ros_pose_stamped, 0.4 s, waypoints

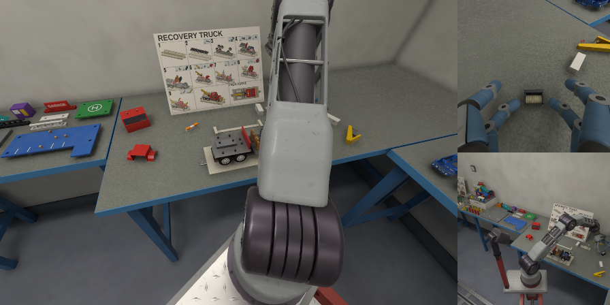R 567 -648 848, -62 -34 -71, -47 88 0, 103, tips 18 -60 147, 18 59 146, -18 33 146, -18 -33 147. Base. Camera 299 134 1271, 48 -48 -73, -71 -70 0
pose: {position: {x: 0.5667, y: -0.6479, z: 0.8475}, orientation: {x: 0.226, y: -0.896, z: 0.095, w: 0.371}}
gripper: {position: 0.1034}
thumb: {thumb_x: 0.0184, thumb_y: -0.0605, thumb_z: 0.1467}
index: {index_x: 0.0184, index_y: 0.0589, index_z: 0.1465}
middle: {middle_x: -0.0184, middle_y: 0.0327, middle_z: 0.1463}
ring: {ring_x: -0.0184, ring_y: -0.0327, ring_z: 0.1469}
base: {forward: 0.0000, left: 0.0000, turn_left: 0.000}

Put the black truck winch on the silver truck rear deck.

pose: {position: {x: 0.5596, y: -0.6515, z: 0.8319}, orientation: {x: 0.226, y: -0.896, z: 0.095, w: 0.371}}
gripper: {position: 0.1040}
thumb: {thumb_x: 0.0184, thumb_y: -0.0604, thumb_z: 0.1468}
index: {index_x: 0.0184, index_y: 0.0585, index_z: 0.1463}
middle: {middle_x: -0.0184, middle_y: 0.0328, middle_z: 0.1462}
ring: {ring_x: -0.0184, ring_y: -0.0326, ring_z: 0.1461}
base: {forward: -0.0003, left: -0.0006, turn_left: 0.000}
